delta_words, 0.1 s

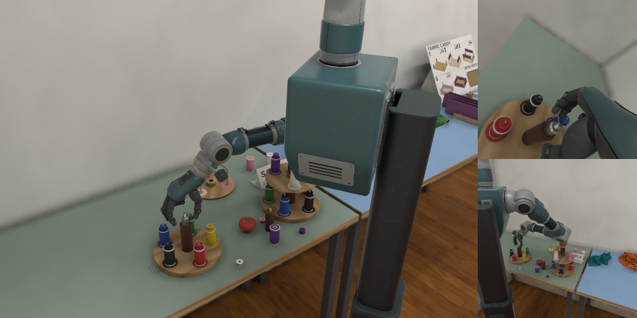R -157 754 993, 0 100 0, -94 0 -35, 48, tips 15 15 125, 24 79 125, 7 78 125, -10 41 65, -22 40 58. Base. Camera 885, 0 50 87, 100 1 0

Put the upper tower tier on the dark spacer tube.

R right 3 up 33 away 15 tipaway 0 open 1t500500500i500500500m500500500r500499501l500500500 B500500500
